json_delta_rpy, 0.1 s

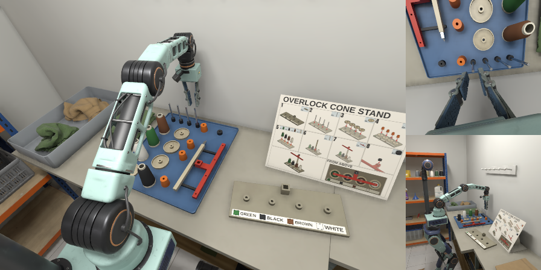R 703 43 164, 0 0 -100, 2 100 0, 26. Base. Camera -94 -318 757, 67 29 -68, 29 -95 -11

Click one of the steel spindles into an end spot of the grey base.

{"arm": {"position": {"x": 0.1, "y": -0.1, "z": -6.0}}}
